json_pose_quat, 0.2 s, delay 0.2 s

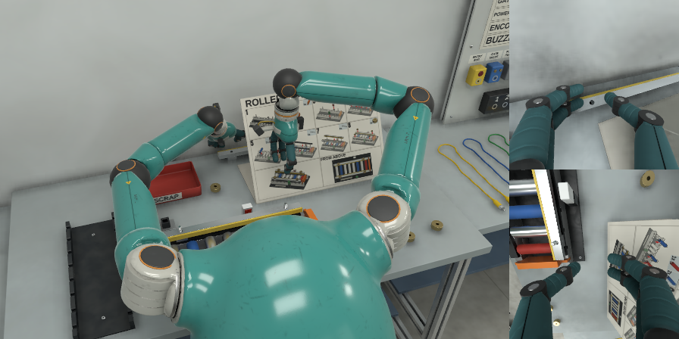R 439 -155 172, 1 0 -100, 100 0 1, 39, tips 0 -29 145, 12 28 146, -12 27 146. L 719 -82 72, 56 -36 -74, -32 -92 21, 30, tips 0 24 145, 12 -23 147, -12 -23 147. Base. Camera -565 254 1003, 75 -24 -62, -31 -95 0
{"right": {"position": [0.439, -0.155, 0.172], "rotation": [0.002, 0.705, 0.709, 0.004], "gripper": 0.039, "thumb": [0.000, -0.029, 0.145], "index": [0.012, 0.028, 0.146], "middle": [-0.012, 0.027, 0.146]}, "left": {"position": [0.719, -0.082, 0.072], "rotation": [0.154, 0.926, -0.120, 0.324], "gripper": 0.030, "thumb": [0.000, 0.024, 0.145], "index": [0.012, -0.023, 0.147], "middle": [-0.012, -0.023, 0.147]}, "base": [0.000, 0.000, 0.000]}

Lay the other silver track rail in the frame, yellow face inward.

{"right": {"position": [0.439, -0.156, 0.172], "index": [0.012, 0.027, 0.146]}, "left": {"position": [0.718, -0.099, 0.067], "rotation": [0.154, 0.926, -0.119, 0.325], "gripper": 0.029, "index": [0.012, -0.024, 0.147]}}
